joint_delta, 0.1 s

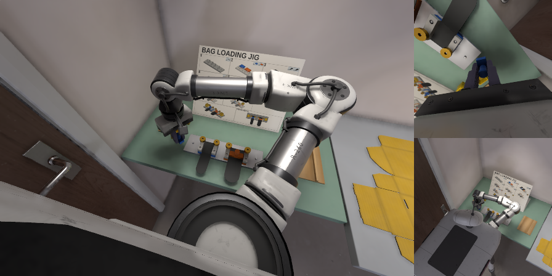R joints 31 102 -84 129 -76 87 43, 536 213 915, -1 1 -100, -83 56 1, 19. Torso joints 588. Base. Camera 241 20 1371, 57 16 -81, 27 -96 0

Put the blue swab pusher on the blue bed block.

R604472518531491529244481 B500500500
